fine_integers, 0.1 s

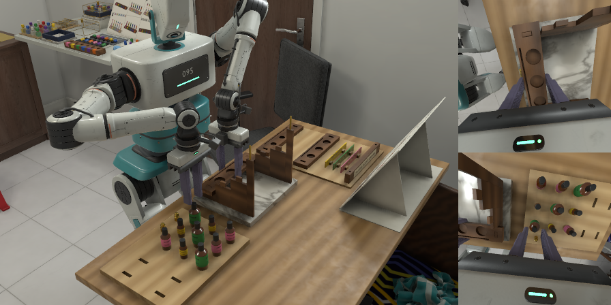R 399 -248 121, 0 0 -100, 8 -100 0, 34. L 335 -16 64, 0 0 -100, 100 8 0, 56. Base. Camera 1242 -1005 922, -58 64 -51, 75 66 -3
39932,-24765,12050,-31378,-1260,-4,3448,33459,-1612,6404,21306,23074,88,5551,0,0,0

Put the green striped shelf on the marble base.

39960,-24771,12033,-31380,-1260,5,3448,33453,-1601,6300,21294,23097,47,6659,2,-1,2
